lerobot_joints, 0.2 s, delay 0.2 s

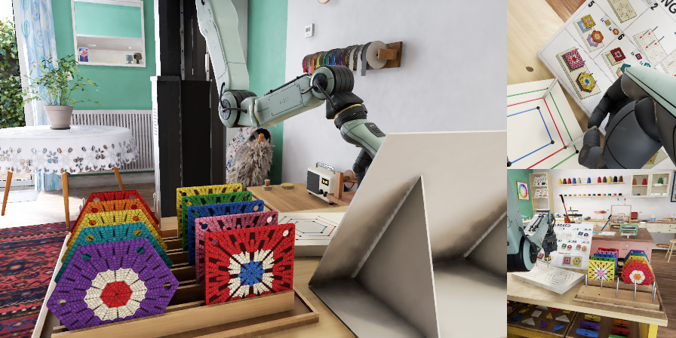R joints -8 17 91 2 -72 -3, 683 108 99, -1 0 -100, 98 19 -1, 0, tips 22 44 128, 25 66 131, 8 52 85, -13 49 76. Torso joints 701. Camera 1163 -453 304, -85 48 -20, 49 87 2
{"j1.pos": -7.8, "j2.pos": 17.1, "j3.pos": 91.3, "j4.pos": 1.9, "j5.pos": -71.7, "j6.pos": -2.9, "grip.pos": 0, "thumb_x.pos": 22.1, "thumb_y.pos": 44.1, "thumb_z.pos": 128.4, "index_x.pos": 24.7, "index_y.pos": 65.7, "index_z.pos": 130.8, "middle_x.pos": 8.3, "middle_y.pos": 52.4, "middle_z.pos": 84.9, "ring_x.pos": -13.4, "ring_y.pos": 49.4, "ring_z.pos": 75.6, "t1.pos": 700.8}

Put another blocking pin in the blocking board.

{"j1.pos": -7.7, "j2.pos": 17.0, "j3.pos": 89.4, "j4.pos": 2.0, "j5.pos": -69.7, "j6.pos": -3.1, "grip.pos": 0, "thumb_x.pos": 22.4, "thumb_y.pos": 46.4, "thumb_z.pos": 128.0, "index_x.pos": 24.8, "index_y.pos": 63.4, "index_z.pos": 130.4, "middle_x.pos": 8.2, "middle_y.pos": 52.3, "middle_z.pos": 85.4, "ring_x.pos": -13.4, "ring_y.pos": 49.5, "ring_z.pos": 75.6, "t1.pos": 700.8}
